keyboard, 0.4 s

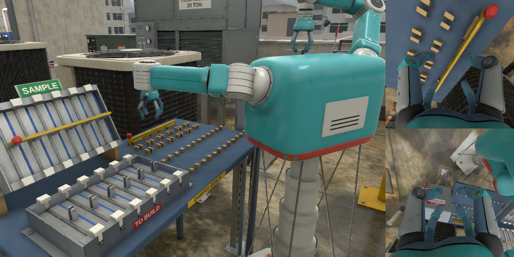R 467 92 1248, -1 100 0, -90 0 -43, 40, tips 0 -27 123, 26 0 123, 0 26 123, -26 0 123. L -197 375 1239, 1 100 0, -78 1 -63, 75, tips 0 44 123, 44 0 123, 0 -44 123, -44 0 123. Base. Camera 488, 0 34 94, 100 1 0

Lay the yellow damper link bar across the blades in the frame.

L> a2 f52 w33 e1
